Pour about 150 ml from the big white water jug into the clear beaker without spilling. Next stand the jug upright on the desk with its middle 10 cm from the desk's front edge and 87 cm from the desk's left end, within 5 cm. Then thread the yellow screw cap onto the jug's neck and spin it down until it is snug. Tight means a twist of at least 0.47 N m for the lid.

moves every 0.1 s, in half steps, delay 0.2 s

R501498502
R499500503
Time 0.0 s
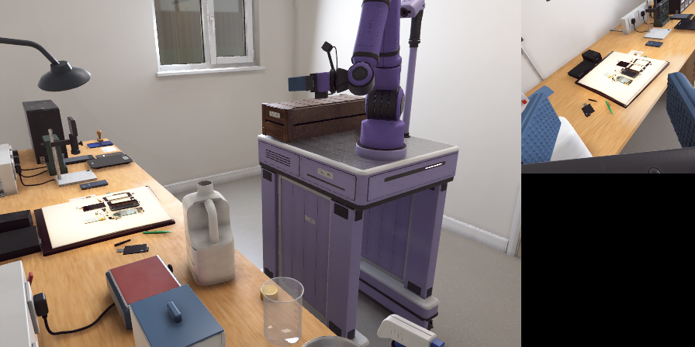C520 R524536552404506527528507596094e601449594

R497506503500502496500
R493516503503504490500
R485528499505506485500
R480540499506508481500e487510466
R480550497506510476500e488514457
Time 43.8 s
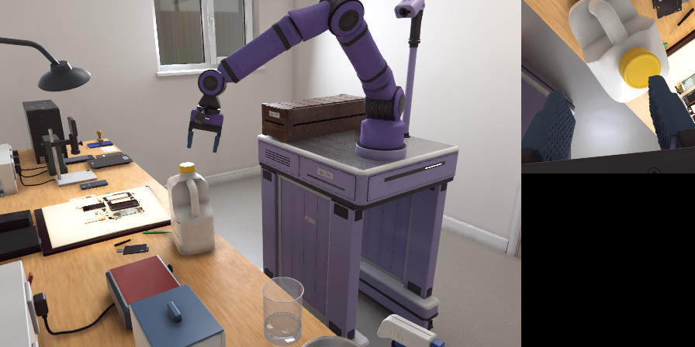C520 R456581537477597489403476491066e559485552

R511494502
R505496502
R501498502500500500500
hold
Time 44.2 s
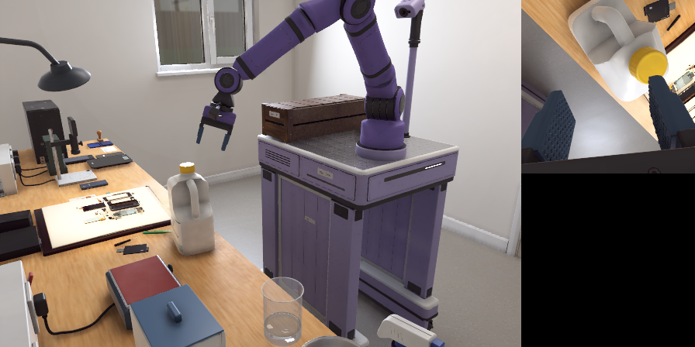C520 R461579536469594486406467492066e566479554

hold
R491500504502500495500
R477506507505500490500
R460514508508500482500
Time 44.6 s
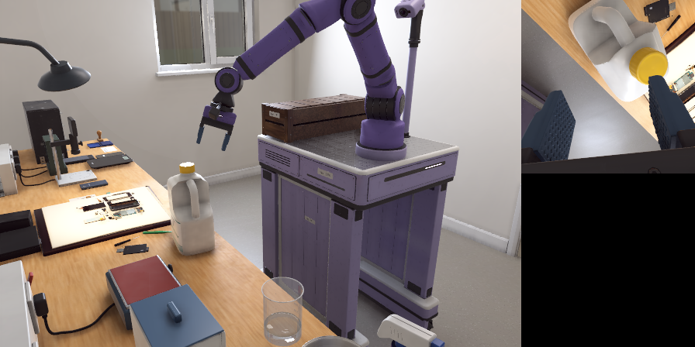C520 R461579536469594486406468491066e566479554

R448518509510500475500
R437522509512500470500
R438526511512500470500
R452538509511500477500
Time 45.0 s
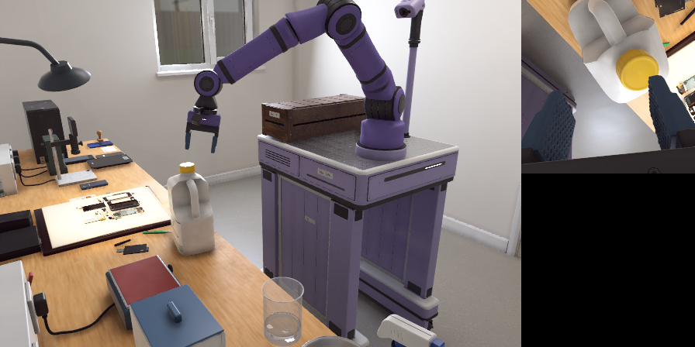C520 R451583537484599493402484490066e556489551

R471548509507500485500
R489548504
R497540503
R501528502
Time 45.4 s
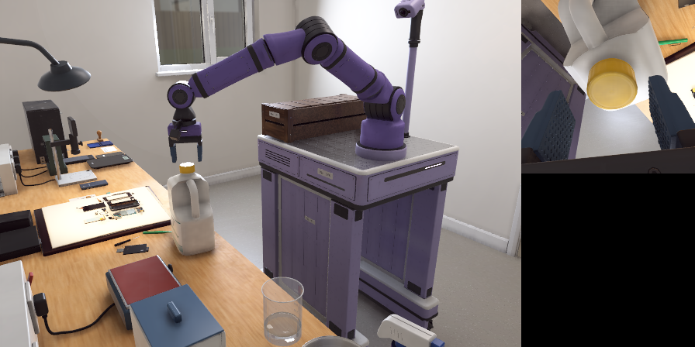C520 R442592539500600501401500489066e540505550

R501522504
R501512502
R501502502
hold
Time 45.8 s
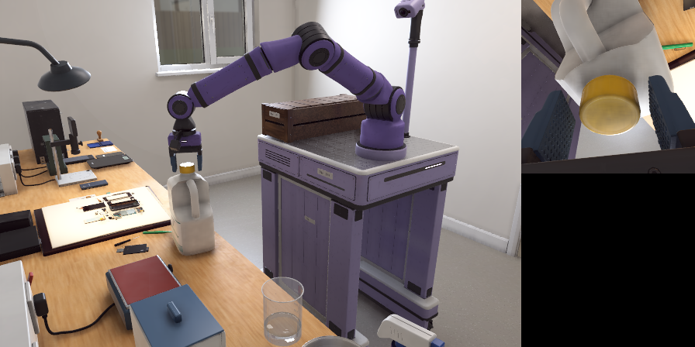C520 R442599539500600500401500489066e538509550

R501496502500500500460
R501498502500500500460
R501498502500500500460
R501498504500500500460
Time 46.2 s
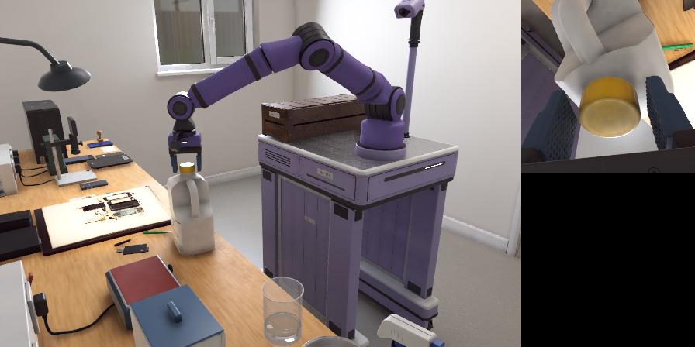C520 R442599538500600500401500489051e538510549

R503498503500500500490
R503498503500500500490
R501498504500500500490
hold
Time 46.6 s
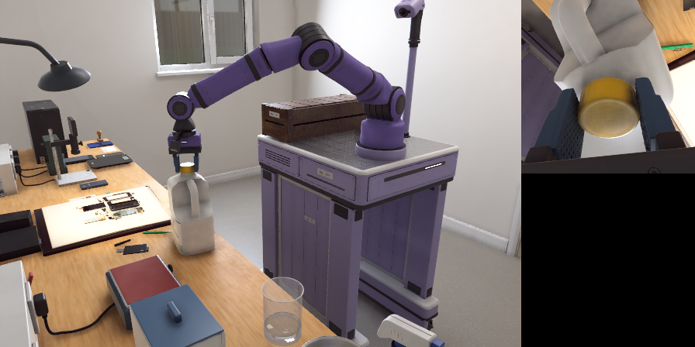C520 R442599538500600500401500489046e538510549

hold
hold
hold
R503508503
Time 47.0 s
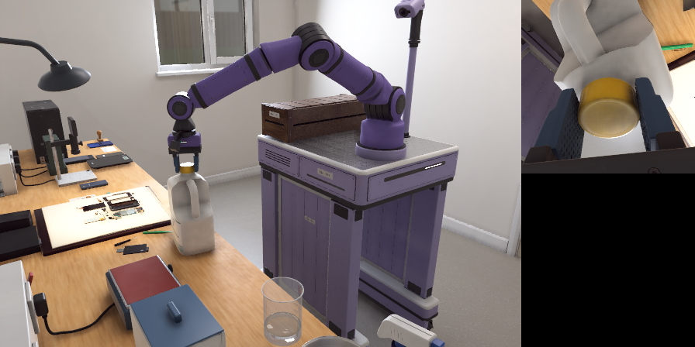C520 R442599538500600500401500489046e538510549

R503518503
R503528503
R503536503
R503538503500508500500
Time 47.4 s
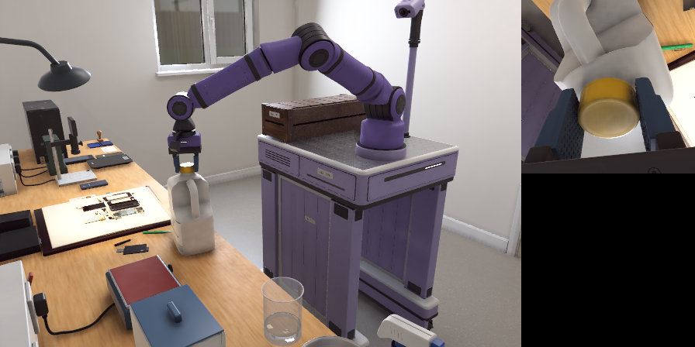C520 R442599538500600500401500489046e538510549

R503538503500518500500
R503538503500524500500
R503540503498526501500
hold
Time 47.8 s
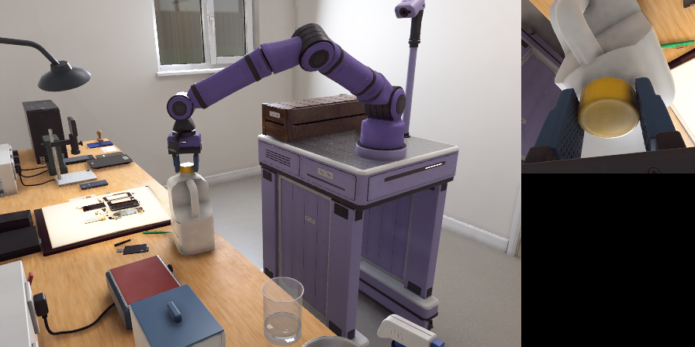C520 R442599538500600500400500494047e538511549

hold
R503518503500504500500
R503502501500500500520
R503498501
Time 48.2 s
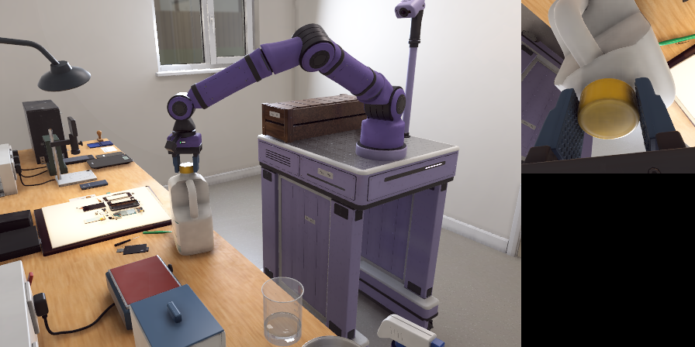C520 R442599538499600500400499501046e538511549

hold
hold
R501494502
R501482502
